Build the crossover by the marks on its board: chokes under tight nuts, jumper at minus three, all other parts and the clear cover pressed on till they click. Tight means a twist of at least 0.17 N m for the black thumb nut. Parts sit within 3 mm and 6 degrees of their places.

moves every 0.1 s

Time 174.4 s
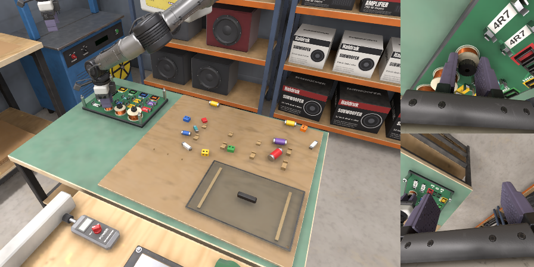C541 R337614564500600500468500595094e328570646 L399676502500600500483500598029e462586474

L500500500500442500500
L500499500500441500500e503504499
L500500500500441500500
L500500500500441500500e503504499
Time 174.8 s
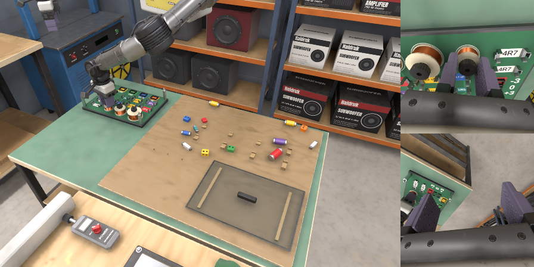C541 R337614564500600500468500595094e328570646 L399676502500600500415500553029e464588473

L500501500500441500500
L500500500500442500500
L500500500500442500500e505505499
L500500500500441501500
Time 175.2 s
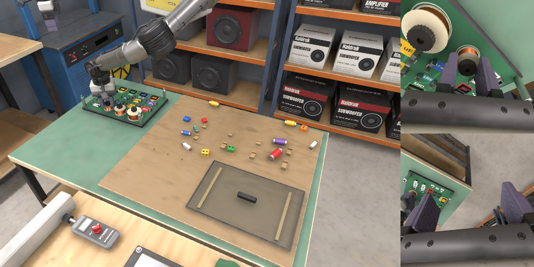C541 R337614564500600500468500595094e328570646 L399676502500600500403500474029e465591473

L500500500500441501500
L501501501500454500471e503506500
L500500500500476500500
L499500500500493500500
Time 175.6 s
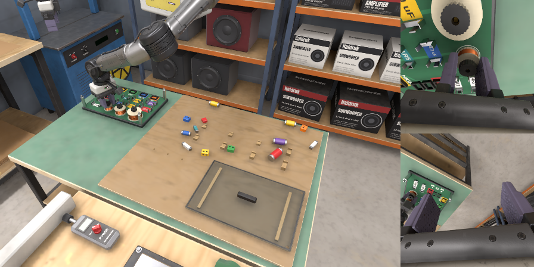C541 R337614564500600500468500595094e328570646 L399676502500600500430500429029e467593473

hold
hold
L500500500
L500500500500513500500
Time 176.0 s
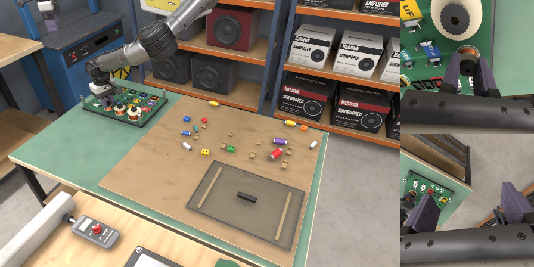C541 R337614564500600500468500595094e328570646 L399676502500600500429500429023e467593473

L500500500500535500500
L500500500500552500500e496492500
L500500500500557500500
L500500500500558500500
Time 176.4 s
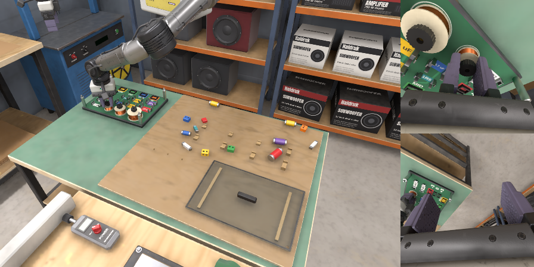C541 R337614564500600500468500595094e328570646 L399676502500600500400500492023e465591473

L500500500500559500500e495492501
L500500500500559500500
L500500500500559500500
L500500500500559500500e496493501
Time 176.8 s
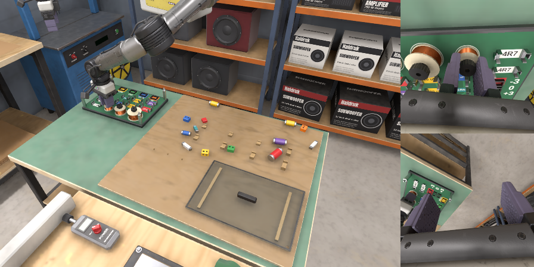C541 R337614564500600500468500595094e328570646 L399676502500600500428500569023e464589473

L500500500500559500500
L500500500500558500500
L500500500500558500500e496493501
L500500500500559500500
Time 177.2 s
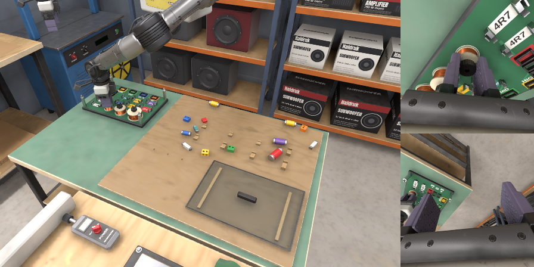C541 R337614564500600500468500595094e328570646 L399676502500600500502500600023e462586474

L500500500500559500500
L500500500500558500500e497494501
L500500500500559500500
L500500500500559500500
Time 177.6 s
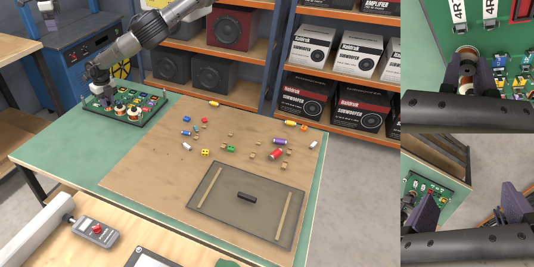C541 R337614564500600500468500595094e328570646 L399676502500600500575500566023e461584474

L500500500500559500500e498497501
L500500500500559500500
L500500500500558500500e497495501
L500500500500558500500
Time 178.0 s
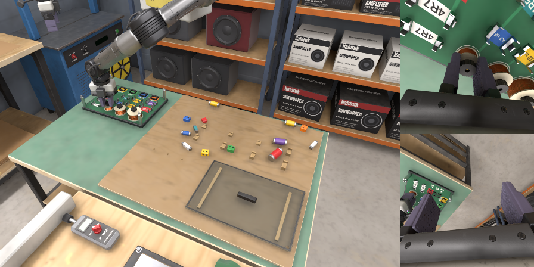C541 R337614564500600500468500595094e328570646 L399676502500600500599500489023e460583475

L500500500500559500500e498496501
L500500500500559500500
L500500500500559500500e498496501
L500500500500559500500
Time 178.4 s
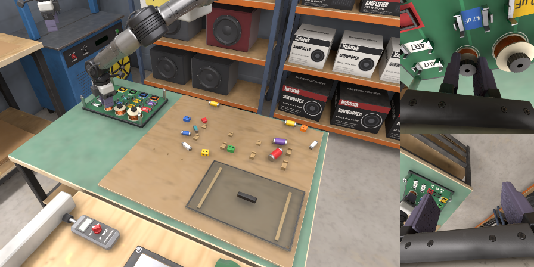C541 R337614564500600500468500595094e328569646 L399676502500600500559500419023e459581475

L500500500500559500500e498497501
L500500500500558500500
L500500500500558500500e498497501
L500500500500546500500
